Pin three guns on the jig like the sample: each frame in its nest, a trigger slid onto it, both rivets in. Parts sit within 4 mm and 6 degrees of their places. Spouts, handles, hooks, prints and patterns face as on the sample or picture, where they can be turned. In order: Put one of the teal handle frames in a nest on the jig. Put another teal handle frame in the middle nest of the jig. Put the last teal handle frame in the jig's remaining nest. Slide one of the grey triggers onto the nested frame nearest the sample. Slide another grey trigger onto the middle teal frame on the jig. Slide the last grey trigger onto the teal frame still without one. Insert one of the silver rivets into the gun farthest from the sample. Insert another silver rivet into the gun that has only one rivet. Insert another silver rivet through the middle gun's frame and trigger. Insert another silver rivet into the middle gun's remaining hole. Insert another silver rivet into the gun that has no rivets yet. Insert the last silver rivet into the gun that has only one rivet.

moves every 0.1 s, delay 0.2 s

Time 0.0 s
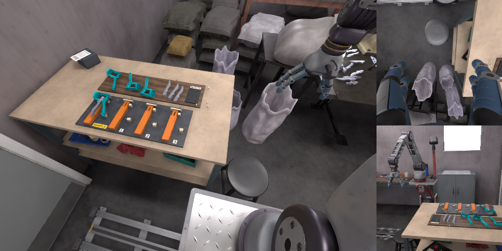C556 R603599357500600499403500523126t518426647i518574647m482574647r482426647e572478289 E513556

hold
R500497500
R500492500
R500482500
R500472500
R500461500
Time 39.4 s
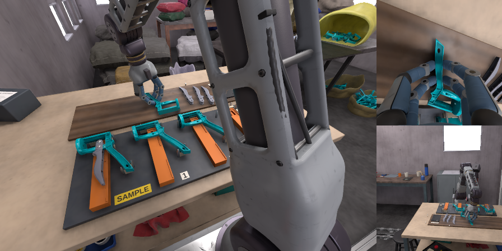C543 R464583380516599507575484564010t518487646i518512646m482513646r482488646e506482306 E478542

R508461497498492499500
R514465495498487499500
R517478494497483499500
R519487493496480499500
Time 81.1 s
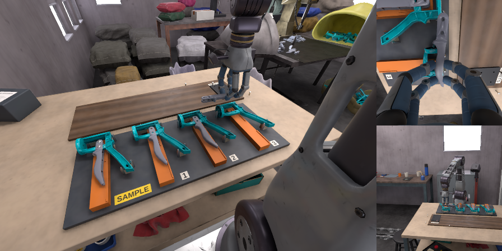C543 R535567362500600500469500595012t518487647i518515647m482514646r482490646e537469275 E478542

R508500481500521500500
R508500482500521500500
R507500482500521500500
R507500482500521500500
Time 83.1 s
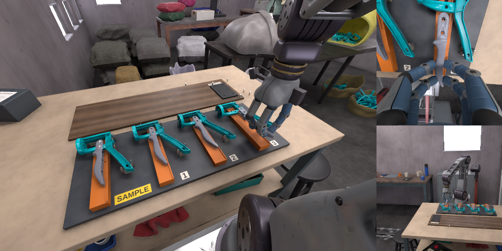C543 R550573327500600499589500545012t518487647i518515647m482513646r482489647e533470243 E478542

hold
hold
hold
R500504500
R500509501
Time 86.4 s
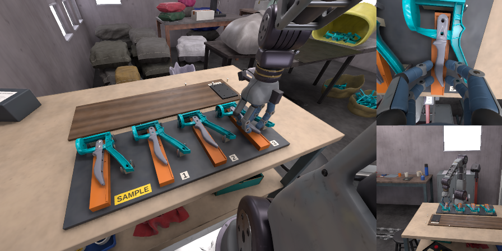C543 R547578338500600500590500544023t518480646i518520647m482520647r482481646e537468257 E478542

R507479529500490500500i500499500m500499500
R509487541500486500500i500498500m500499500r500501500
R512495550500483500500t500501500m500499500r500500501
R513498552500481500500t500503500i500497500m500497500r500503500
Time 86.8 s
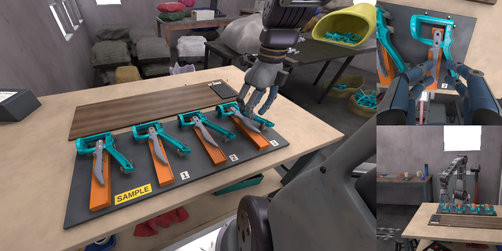C543 R548569346500600500585500553022t518481646i518519647m482519646r482481646e537468258 E478542

R513500553500481500500t500501500i500499500m500498500r500501500
R513500553501481500500i500499500m500499500r500501500
R513502551501482500500t500501500i500498500m500499500r500502500
R512505548501483500500
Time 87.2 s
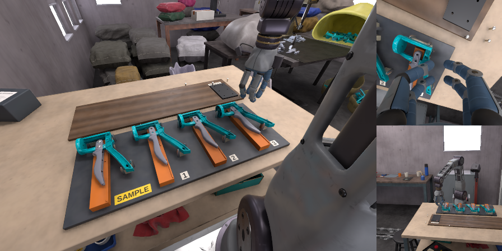C543 R553568367500600499568501573018t518483646i518517646m482517646r482482646e540469278 E478542

R509513538500486500500t500501500i500499500r500501500
R506519526500490500500r500501500
R503520513i500501500
R501515505501498499500
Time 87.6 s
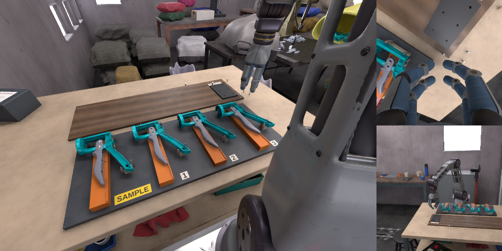C543 R558572384500600499551501586015t518484646i518515646m482516646r482484646e543473296 E478542

R500508501
R500503500501500500500
hold
hold
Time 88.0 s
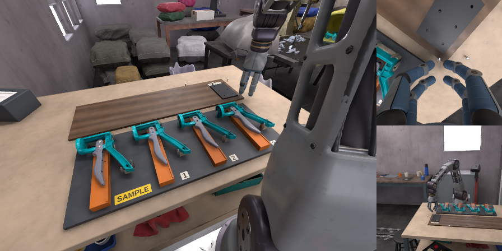C543 R558577387500600500548500588016t518484646i518516647m482516646r482484646e544475301 E478542

hold
R499503500
R498506501
R498510501
R498511501
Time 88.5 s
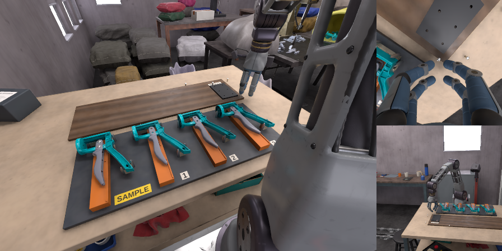C543 R558577387500600500548500588016t518484646i518516647m482516646r482484646e544475301 E478542

R499510500
R499508500
hold
hold
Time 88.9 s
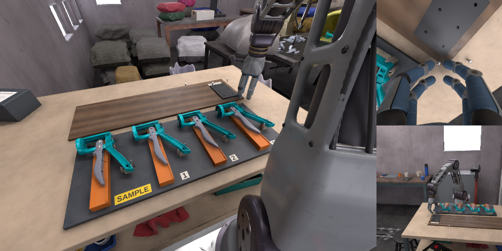C543 R557581387500600500548500588016t518484646i518516647m482516646r482484646e544476303 E478542

R500500500
Rt500503500i500497500m500497500r500503500
Rt500504500i500495500m500495500r500505500
Rt500505500
Rt500505500i500495500m500495500r500505500
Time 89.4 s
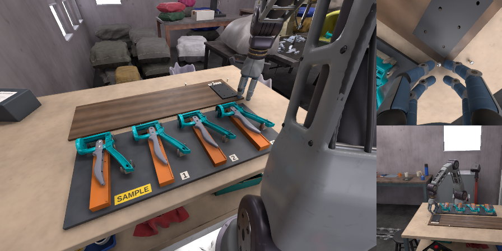C543 R557582387500600500548500588014t518485646i518515647m482515646r482485646e544476303 E478542

Rt500504500i500495500m500495500r500505500
Rt500499500i500499500m500495500r500505500
Rt500499500m500495500r500505500
Rt500502499i500496498m500499499r500501499
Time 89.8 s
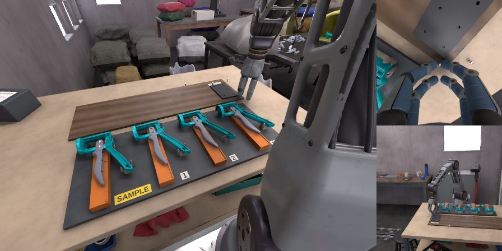C543 R557582387500600500548500588006t518489647i518512647m482509647r482491647e544476303 E478542

Rt500504499i500497499
hold
hold
R500494500
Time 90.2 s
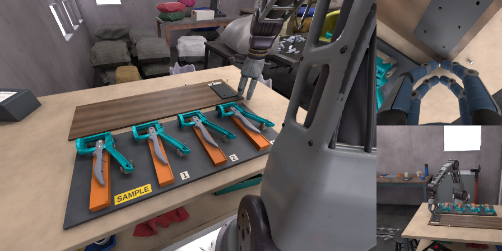C543 R557582387500600500548500588006t518489647i518511647m482508646r482493646e544476303 E478542

R500487500i500496499
R500474500
R500465499
R498460495500496500500
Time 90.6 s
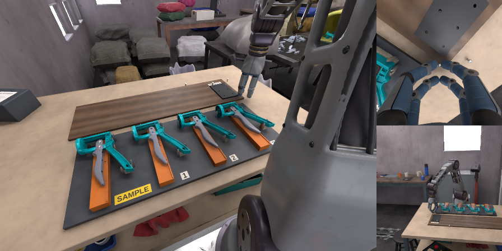C543 R557579387500600500548500588006t518490647i518511647m482508646r482492646e544476302 E478542

R496463490499491500500
R493473483499485500500
R491484479500482500500
R489494476500480500500
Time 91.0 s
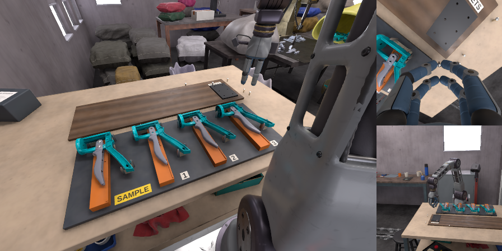C543 R556564384500600500541500591006t518489647i518511647m482508646r482492646e542473296 E478542

R489498475500479500500
R490500475499479500500
R490500475499479500500
R490500476500479500500
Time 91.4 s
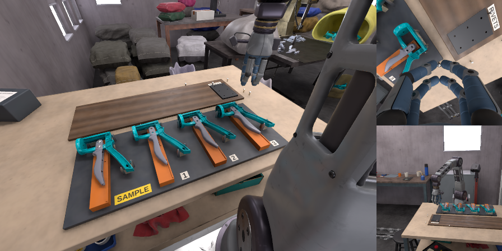C543 R552562375500600500514500599006t518489647i518511647m482508646r482492646e540470286 E478542

R489500476500479500500
R490500476500479500500
R490500477499480500500
R492500480500483500500
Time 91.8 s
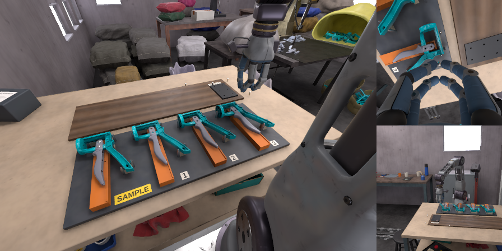C543 R548562365500600500485500599006t518489647i518511647m482508646r482492646e539469276 E478542

R494500486500488500500
R497500493500494500500
R499500498499498500500
R500500500
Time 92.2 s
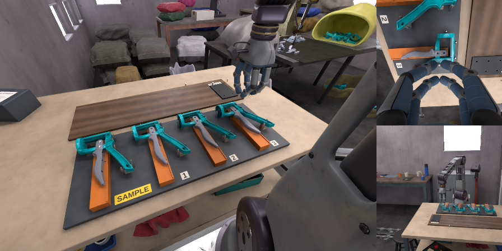C543 R545561358500600501465499593006t518489647i518511647m482508646r482492646e538468268 E478542

R500500500
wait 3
R499504500
R498510499
R497518498
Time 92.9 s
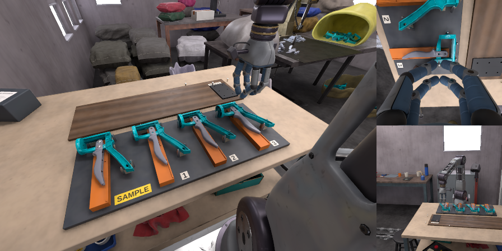C543 R545561357500600500464500593006t518489647i518511647m482508646r482492646e538468268 E478542

R497522498
R497522499
R498517499
R499512500
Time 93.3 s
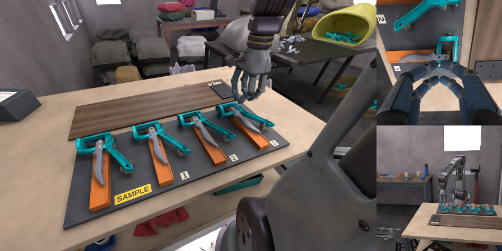C543 R544568357500600500464500593006t518489647i518511647m482508646r482492646e538468270 E478542

R500509500
R500507500
R500504500
R500502500
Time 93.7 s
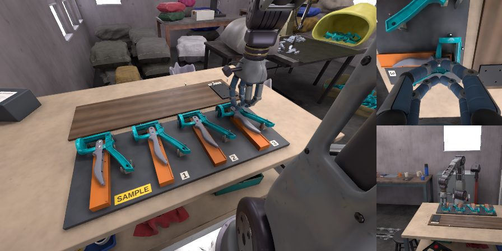C543 R544573357500600500464500593006t518489647i518511647m482508646r482492646e538468272 E478542

hold
hold
hold
R500501500
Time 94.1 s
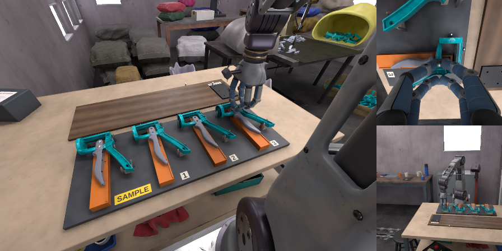C543 R544574357500600500464500593006t518489647i518511647m482508646r482492646e538468273 E478542

R500502499t500501500i500497499
R500502499i500499500
Rt500499500i500501500
Rm500501500r500499500
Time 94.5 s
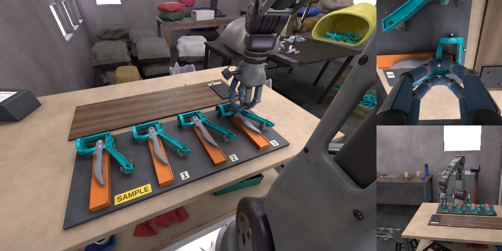C543 R544575356500600500464500593006t518489647i518511647m482508646r482492646e538468273 E478542

Ri500501500m500502500r500498500
Rt500499500i500501500
Rt500497500i500503500m500504500r500496500
Rt500495499i500504499m500506500r500494500
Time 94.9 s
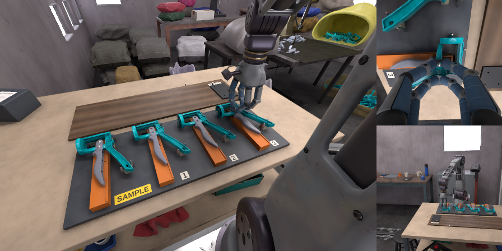C543 R544575356500600500464500593009t518488647i518513648m482509646r482491646e538468273 E478542

Rt500497500r500494501
Rm500504501
Ri500501500
Rm500502501
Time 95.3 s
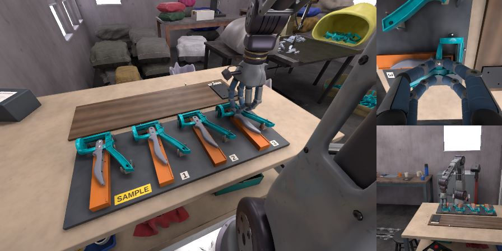C543 R544575356500600500464500593016t518484647i518516647m482514646r482486646e538468273 E478542

Rm500501500r500499500
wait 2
R501495501
R502490503500501500500
R507485510500504500500
R514484519500508500500
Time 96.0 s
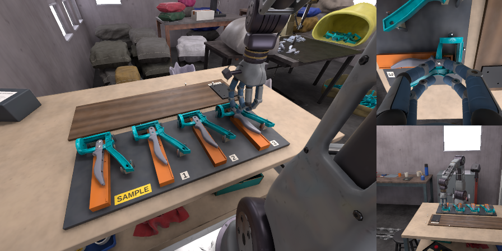C543 R544574357500600500464500593016t518484647i518517647m482516646r482484647e538468272 E478542

R522488530500513500500
R527494538500517500500
R530499542500519500500
R531500543500519500500
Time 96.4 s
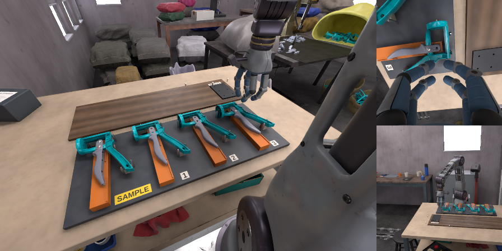C543 R550568365500600500477500597016t518484647i518517647m482516646r482484647e539469277 E478542

R531500543500519500500
R531501543501519499500
R529505540501518499500
R525511535501515500500
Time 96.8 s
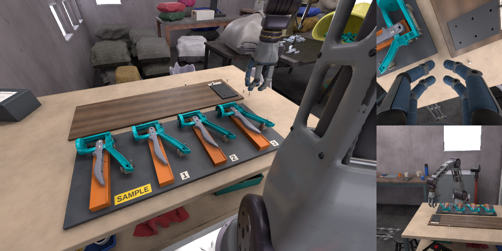C543 R562568383499600499503501600016t518484647i518517647m482516646r482484647e543473294 E478542

R518519525500511500500
R512523516501507500500
R505522507
R502516502
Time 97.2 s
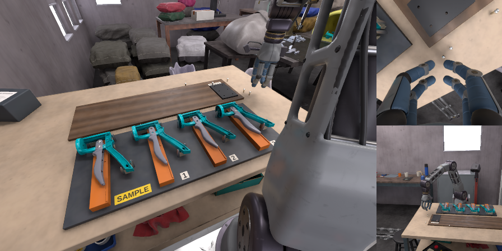C543 R571574395500600499522501598016t518484647i518517647m482516646r482484647e549478308 E478542

R500508500500500499500
R500504500
hold
hold
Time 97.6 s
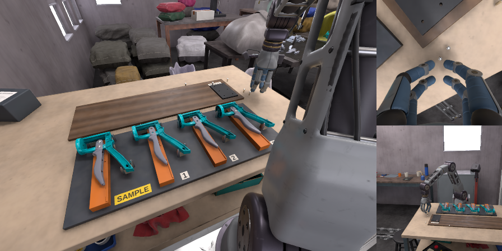C543 R572579396500600500524500597016t518484647i518517647m482516646r482484647e550480312 E478542

hold
R499502501
R497506502
R497509502
R497511502
R499510501
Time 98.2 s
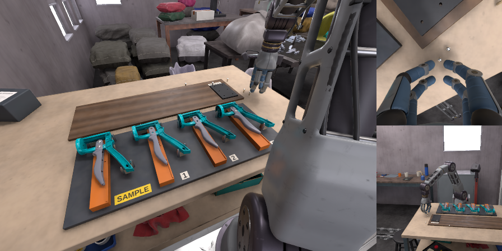C543 R572580397500600500524500597016t518484647i518517647m482516646r482484647e550481312 E478542

R499508501
R500504500
hold
hold
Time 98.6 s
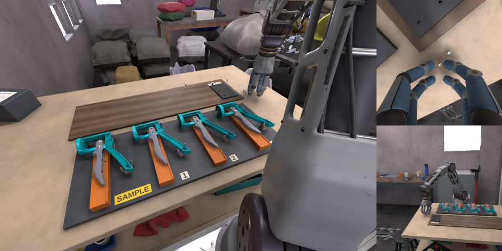C543 R571584397500600500524500597016t518484647i518517647m482516646r482484647e550482314 E478542

Rt500503500i500498500m500499500r500502500
Rt500506500i500495500m500495500r500505500
Ri500495500
Rt500506500i500495500m500495500r500505500
Rt500506500i500494500m500495500r500505500
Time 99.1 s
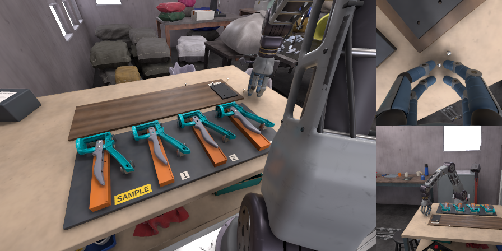C543 R571585397500600500524500597012t518487647i518515647m482515646r482485647e550482314 E478542

Rt500501499i500499499m500495500r500505500
Rm500495500r500505500
Rm500495500r500505500
Rt500505499i500495499m500500499r500501499
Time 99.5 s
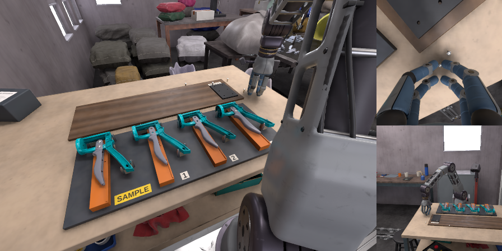C543 R571585397500600500524500597006t518491648i518513648m482509647r482491647e550482314 E478542

Rm500500499
hold
hold
R500494500
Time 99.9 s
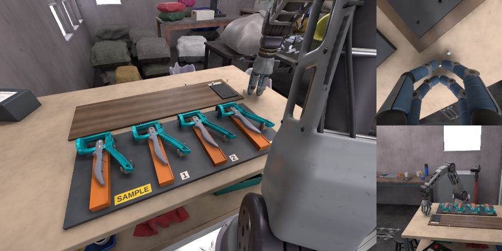C543 R571585397500600500524500597005t518491647i518513647m482508646r482493647e550482314 E478542

R500487500t500503499
R500476500
R500467500
R498460497
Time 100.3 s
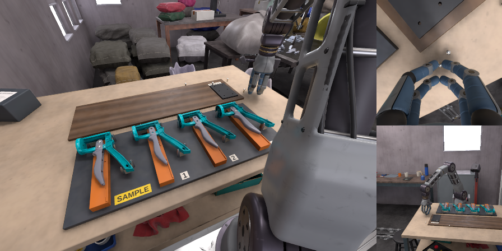C543 R571582397500600500524500597005t518492647i518513648m482508646r482493646e550481313 E478542

R495459492
R486466481
R478476470
R471488460
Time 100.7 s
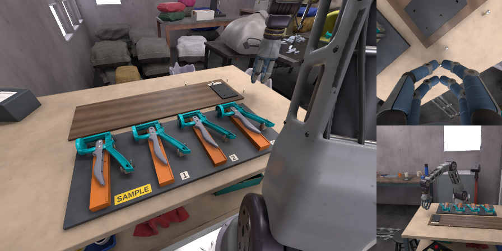C543 R570568396500600500524500597005t518492647i518513648m482508646r482493646e548478308 E478542

R467495455
R465500453
R465500453
R468500457
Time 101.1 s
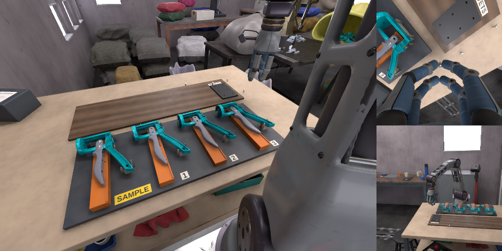C543 R560561382501600500524500597005t518492647i518513648m482508646r482493646e543472292 E478542

R473500462
R480501473
R487500482
R494500492
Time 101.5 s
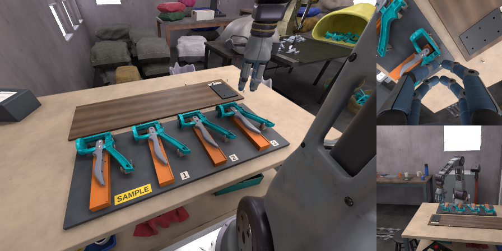C543 R547561364501600500524499597005t518492647i518513648m482508646r482493646e538469274 E478542

hold
R500500500500500501500
hold
hold
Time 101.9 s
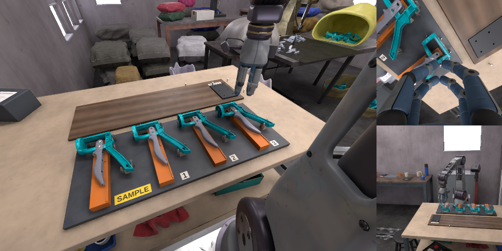C543 R544562359501600500524500597005t518492648i518513648m482508646r482493646e538468270 E478542

R500500501
hold
hold
hold
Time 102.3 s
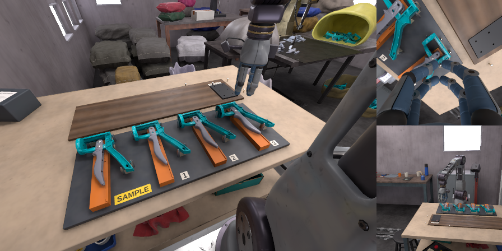C543 R544561360500600500524500597005t518492648i518513648m482508646r482493646e538468270 E478542

R499504499
R498509498
R496517497
R496522497
R496522498
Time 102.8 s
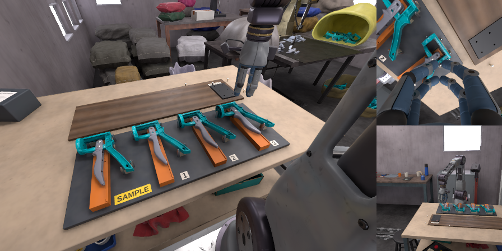C543 R543563359500600500524500597005t518492648i518513648m482508646r482493646e538468270 E478542

R498518498
R499513499
R500509500
R500506501
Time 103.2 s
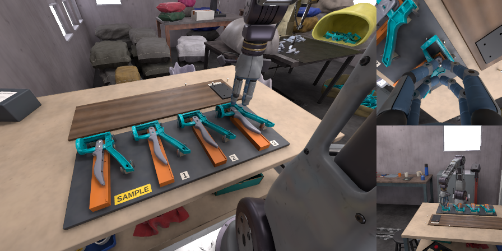C543 R542571358500600500524500597005t518492648i518513648m482508646r482493646e538468272 E478542

R500504500
hold
hold
R500501500
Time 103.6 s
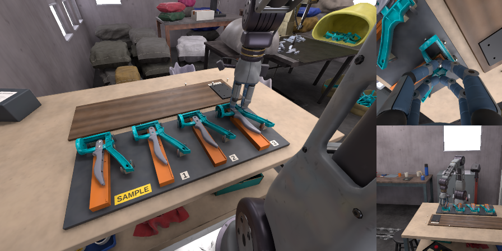C543 R542574358500600500524500597005t518492647i518513648m482508646r482493646e538469274 E478542

hold
hold
hold
hold
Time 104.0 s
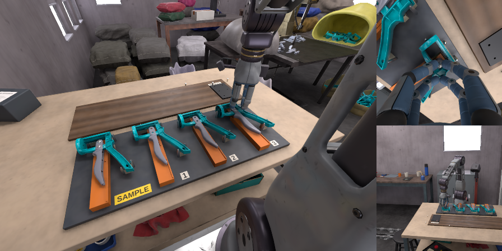C543 R542574358500600500524500597005t518492647i518512647m482508646r482493646e538469274 E478542

hold
hold
hold
hold
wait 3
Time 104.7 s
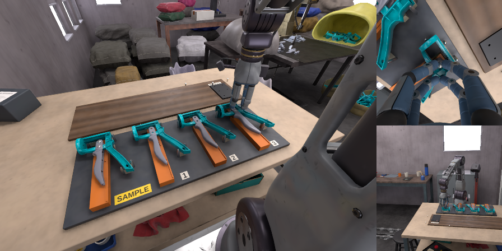C543 R542574358500600500524500597005t518492647i518512647m482508646r482493646e538469274 E478542

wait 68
R500500499
R500499498
hold
hold
R500501500
